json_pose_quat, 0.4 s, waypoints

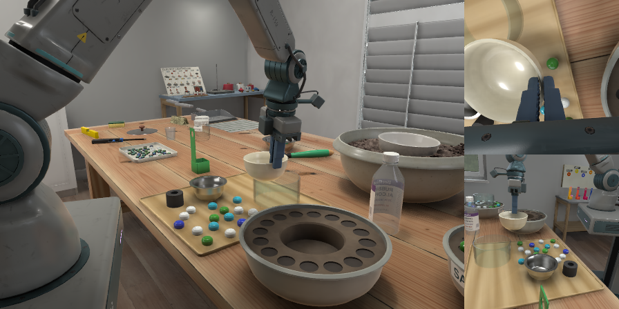R 519 279 162, -2 18 -98, 12 -98 -18, 5. Camera 235 -447 398, 23 94 -27, 97 -25 -2
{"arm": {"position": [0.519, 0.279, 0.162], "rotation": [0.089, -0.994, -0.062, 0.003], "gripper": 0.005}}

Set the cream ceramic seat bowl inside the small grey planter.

{"arm": {"position": [0.516, 0.132, 0.167], "rotation": [0.089, -0.994, -0.067, 0.004], "gripper": 0.000}}
